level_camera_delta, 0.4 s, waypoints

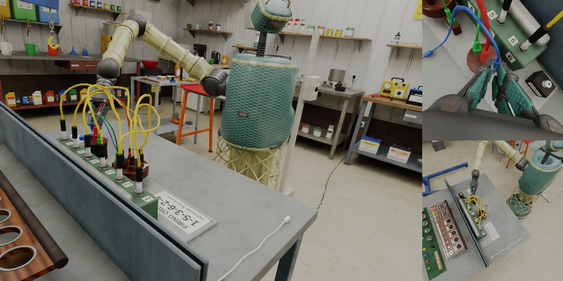R -411 335 988, -4 82 -57, -100 0 7, 10. Base. Camera 467, 4 34 94, 99 -11 0

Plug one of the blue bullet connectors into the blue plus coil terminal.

R500514500500500500490 B500500500
